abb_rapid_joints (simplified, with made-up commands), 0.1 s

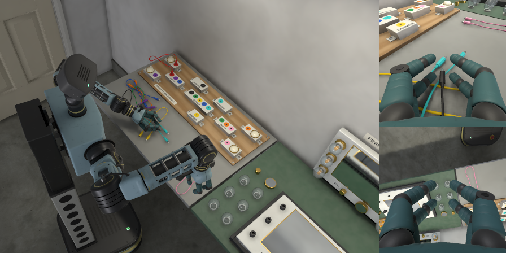R joints 24 133 -11 101 -48 98 91, 322 -458 389, 0 0 -100, 0 100 0, 20, tips 19 -18 131, 19 18 131, -19 18 131, -19 -18 131. L joints 10 62 -56 126 -14 -17 150, 426 87 48, 66 -64 -39, -69 -72 0, 22, tips 19 19 131, 19 -19 131, -19 -19 131, -19 19 131. Torso joints 683. Base. Camera -66 -939 1500, 35 51 -79, 87 -48 7
T_ROB_R: MoveAbsJ [23.5,133.2,-11.2,101.1,-47.7,97.8,90.5], v10, fine, tool0;
T_ROB_R: g_MoveTo 20.1;
T_ROB_R: Set_thumb [18.6,-17.9,131.3];
T_ROB_R: Set_index [18.6,18.3,131.2];
T_ROB_R: Set_middle [-18.6,18.3,131.2];
T_ROB_R: Set_ring [-18.6,-18.3,131.2];
T_ROB_L: MoveAbsJ [10.5,62.2,-56.3,125.7,-14.2,-16.9,149.7], v10, fine, tool0;
T_ROB_L: g_MoveTo 21.8;
T_ROB_L: Set_thumb [18.6,19.2,131.2];
T_ROB_L: Set_index [18.6,-18.9,131.1];
T_ROB_L: Set_middle [-18.6,-19.3,131.1];
T_ROB_L: Set_ring [-18.6,19.4,130.9];
Set_torso [682.5];
Set_base [0.0,0.0,0.0];

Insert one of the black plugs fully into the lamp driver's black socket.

T_ROB_R: MoveAbsJ [23.6,133.2,-11.3,101.1,-47.7,97.9,90.5], v10, fine, tool0;
T_ROB_R: Set_thumb [18.6,-18.1,131.3];
T_ROB_R: Set_index [18.6,18.6,131.4];
T_ROB_R: Set_middle [-18.6,18.6,131.4];
T_ROB_R: Set_ring [-18.6,-18.6,131.4];
T_ROB_L: MoveAbsJ [14.2,60.7,-60.1,123.4,-11.1,-17.5,146.9], v200, fine, tool0;
T_ROB_L: Set_thumb [18.6,18.4,131.2];
T_ROB_L: Set_index [18.6,-18.6,131.1];
T_ROB_L: Set_middle [-18.6,-18.6,131.1];
T_ROB_L: Set_ring [-18.6,19.5,130.8];
Set_base [0.0,-0.1,0.0];
